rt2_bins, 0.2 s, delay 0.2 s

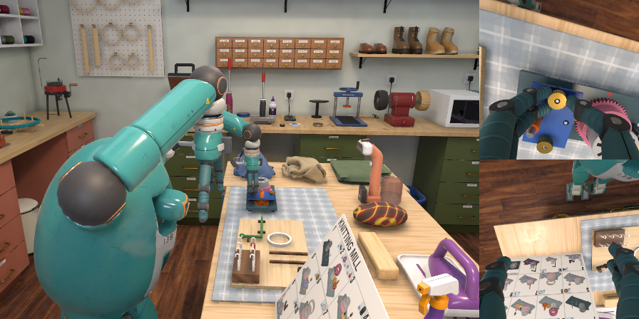R 307 -257 1218, 0 0 -100, 0 100 0, 126, tips 0 -75 146, 12 74 147, -12 74 147. L 352 441 957, 0 1 -100, -25 97 1, 17, tips 0 17 145, 12 -18 146, -12 -16 146. Base. Camera 435 -989 1540, -9 95 -30, 100 9 1

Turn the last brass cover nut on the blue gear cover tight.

0 128 128 128 128 128 128 0 128 128 128 128 128 128 128 128 128 129 128 128 128 128 43 252 128 129 128 128 127 128 128 127 128 128 128 128
